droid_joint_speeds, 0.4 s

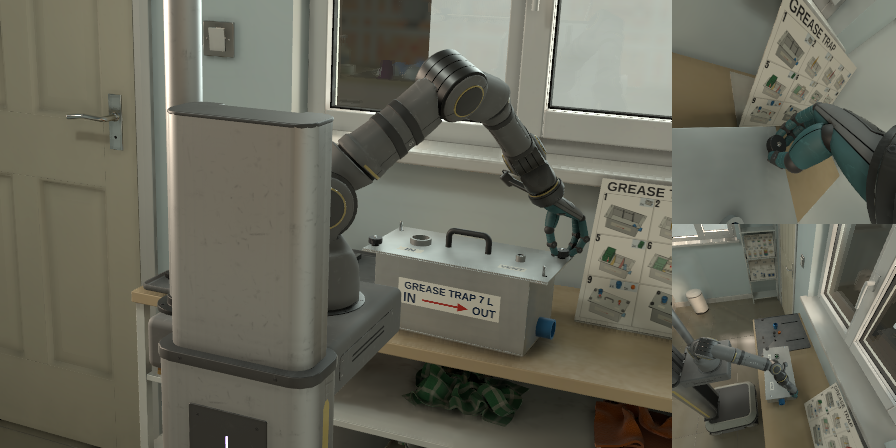R joints 57 44 38 91 -73 35 72, 529 -290 170, -1 2 -100, 63 -78 -2, 19, tips 12 24 104, 18 57 105, 3 55 104. Torso joints 575. Base. Camera -1175 -561 692, 88 38 -28, 40 -91 3

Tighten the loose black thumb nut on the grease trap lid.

[-0.53, 0.33, -0.22, -0.69, 0.28, 1.10, 1.00, 0.92, -0.006, -0.025, 0.009, 0.000, 0.017, 0.005, 0.001, 0.006, 0.001, 0.000, 0.000, 0.000, 0.000]
